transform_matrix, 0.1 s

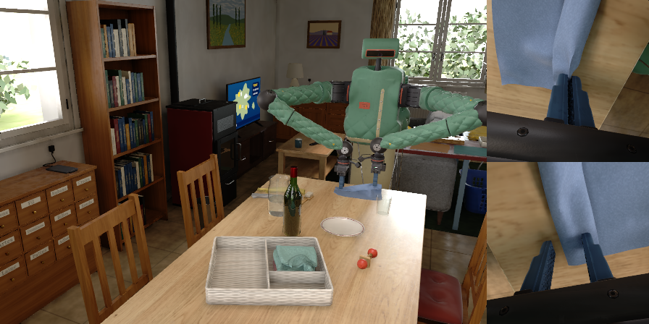R 514 -78 18, 5 0 -100, 100 5 5, 33. L 516 97 58, 0 0 -100, -100 -5 0, 3. Base. Camera 2655 320 811, -87 -40 -30, -42 91 0
right matrix: -0.046 0.998 0.048 0.514 0.999 0.045 0.002 -0.078 0.000 0.048 -0.999 0.018; gripper: 0.033
left matrix: 0.049 -0.999 -0.001 0.516 -0.999 -0.049 0.003 0.097 -0.003 0.001 -1.000 0.058; gripper: 0.003
base: 0.000 0.000 0.000

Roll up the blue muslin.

right matrix: -0.045 0.998 0.053 0.516 0.999 0.045 -0.001 -0.078 -0.003 0.053 -0.999 0.015; gripper: 0.030
left matrix: 0.049 -0.999 0.000 0.515 -0.999 -0.049 0.002 0.097 -0.002 0.000 -1.000 0.058; gripper: 0.000
